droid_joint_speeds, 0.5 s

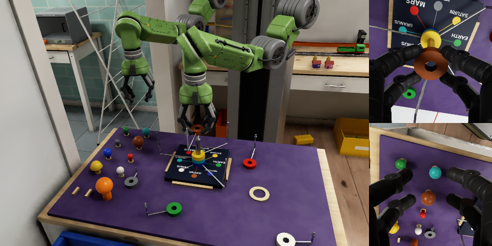R joints 6 -30 74 65 126 140 -6, 438 -238 953, 0 0 -100, -58 82 0, 39, tips 19 -28 147, 18 27 147, -18 28 147, -18 -28 147. L joints -19 4 35 74 118 150 79, 501 54 943, 0 0 -100, -53 85 0, 22, tips 18 19 146, 18 -18 146, -18 -19 146, -18 20 146. Torso joints 794. Base. Camera 1110 465 1408, -68 -51 -52, -57 82 -6

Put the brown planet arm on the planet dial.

[0.00, 0.00, 0.00, 0.00, 0.00, 0.00, 0.00, 0.69, 0.000, 0.000, 0.000, 0.000, 0.000, 0.000, 0.000, 0.000, 0.000, 0.000, 0.000, 0.000, 0.00, 0.09, -0.31, 0.05, 0.27, -0.34, 0.35, 0.95, 0.000, 0.000, 0.000, 0.000, 0.000, 0.000, 0.000, 0.000, 0.000, 0.000, 0.000, 0.000, 0.000, 0.000, 0.000, 0.000]
